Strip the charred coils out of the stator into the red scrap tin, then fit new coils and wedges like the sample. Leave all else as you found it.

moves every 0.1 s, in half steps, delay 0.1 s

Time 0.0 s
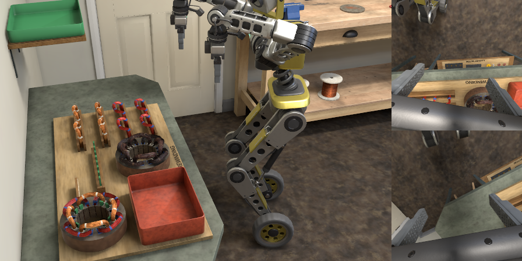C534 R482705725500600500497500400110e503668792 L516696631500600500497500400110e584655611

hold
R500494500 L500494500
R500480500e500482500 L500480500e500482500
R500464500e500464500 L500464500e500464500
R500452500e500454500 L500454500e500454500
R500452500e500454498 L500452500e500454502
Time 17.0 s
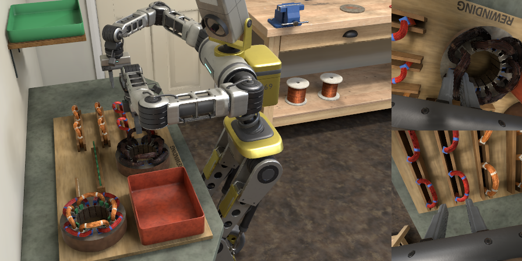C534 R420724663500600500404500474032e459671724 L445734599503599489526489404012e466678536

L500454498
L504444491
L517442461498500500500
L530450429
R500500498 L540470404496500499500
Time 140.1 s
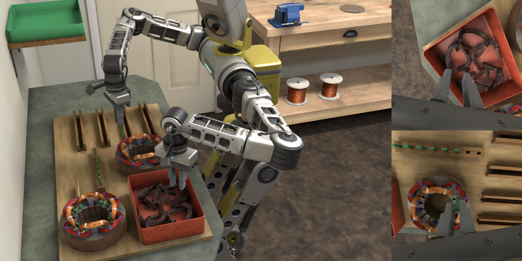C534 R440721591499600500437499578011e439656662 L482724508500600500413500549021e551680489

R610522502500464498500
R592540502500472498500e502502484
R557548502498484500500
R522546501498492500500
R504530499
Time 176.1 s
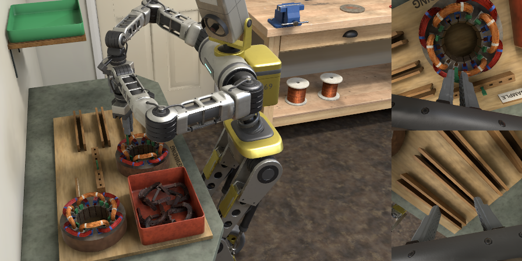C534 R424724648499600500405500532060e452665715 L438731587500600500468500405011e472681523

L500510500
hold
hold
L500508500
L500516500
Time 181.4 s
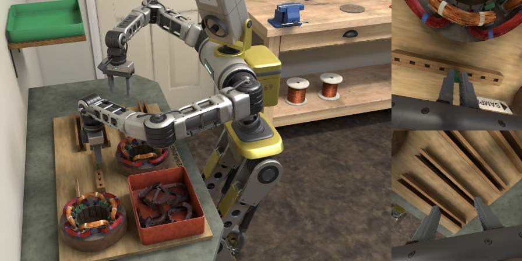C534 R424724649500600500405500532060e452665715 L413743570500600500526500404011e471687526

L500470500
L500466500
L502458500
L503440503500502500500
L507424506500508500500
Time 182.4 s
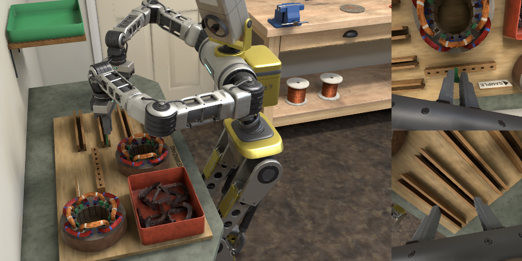C534 R424724649500600500405500532060e452665715 L426721580500600500479500402011e472676524

L566506554500570500500
L559522546500560500500
L547542537500550498500
L528550521500530498500
L510544508
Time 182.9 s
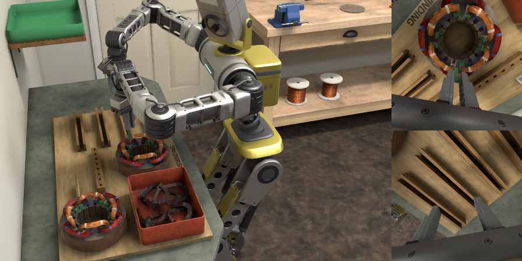C534 R424724649500600500405500532060e452665715 L440730591500600500434500425011e471681526

L502526502
L500510500500500500500
hold
hold
L498506500
L498514500
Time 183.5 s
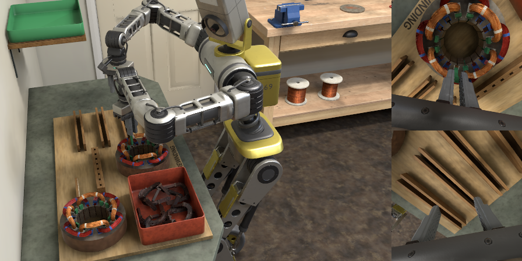C534 R424724649500600500405500532060e452665715 L440733591500600500434500425011e471683526

L500520500
L500524500
L500530500
L500534500
L500532498
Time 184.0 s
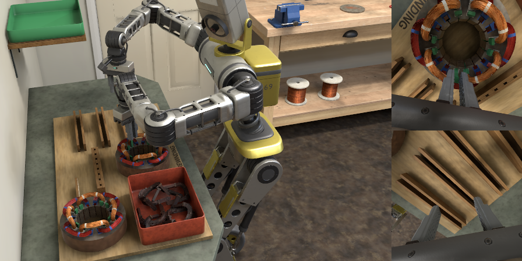C534 R424724649500600500405500532060e452665715 L440740591500600500434500425011e471687526

L500526500e503508497
L500514500e500498500
hold
hold
hold
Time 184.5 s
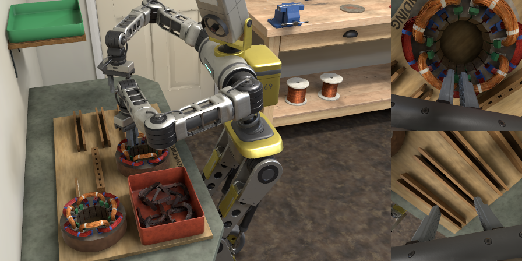C534 R424724649500600500405500532060e452665715 L440743591500600500434500425011e471688525

L500500500500500500510
L500500500500500500505
hold
hold
L500486500
L500462500
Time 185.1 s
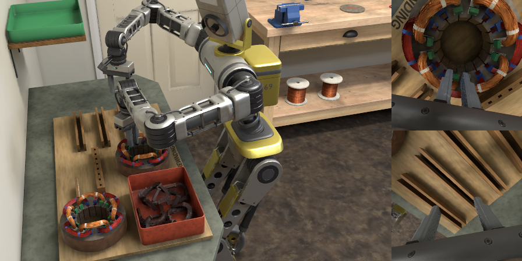C534 R424724649500600500405500532060e452665715 L440743591500600500434500425016e471687525

L500432500
L500406500
L512394490
L533400472
L554428452500500500540
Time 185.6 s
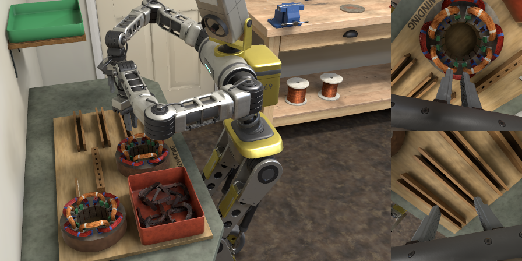C534 R424724649500600500405500532060e452665715 L442721589500600500434500425016e472676523

L572466436500500500540
L569498439500500498540e551500436
L548518457500500498540e539508455
L525522479500500498540e521508478
L510514492500500500515
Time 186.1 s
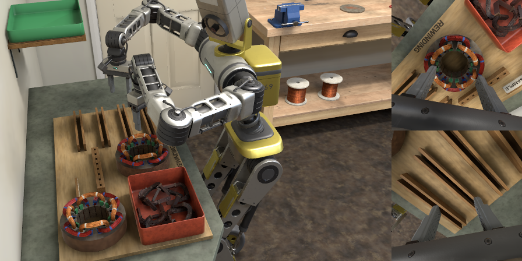C534 R424724649500600500405500532060e452665715 L457717576500600501434500425096e483676509

hold
hold
hold
hold
hold
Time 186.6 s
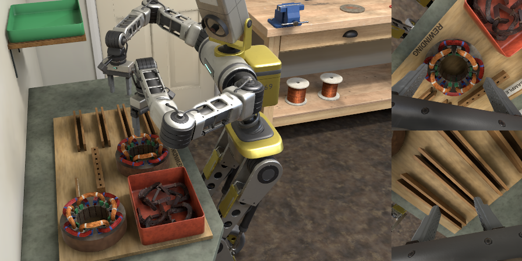C534 R424724649500600500405500532060e452665715 L458717575499600500434500425100e483676509

hold
hold
hold
hold
hold
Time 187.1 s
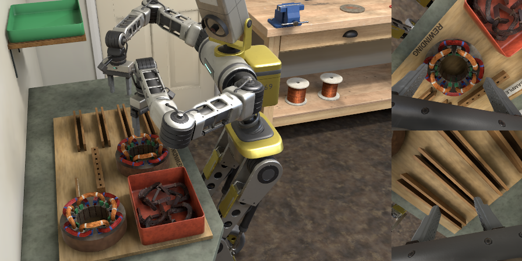C534 R424724649500600500405500532060e452665715 L458717575500600500434500425100e483676509

done
